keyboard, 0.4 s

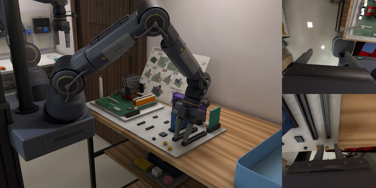R 153 502 901, -28 93 -24, 66 0 -75, 34. L -423 242 1451, 0 100 0, 67 0 -74, 110. Base. Camera 1315, 0 34 94, 100 0 0

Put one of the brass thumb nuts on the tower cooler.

R> a20 w6 q13
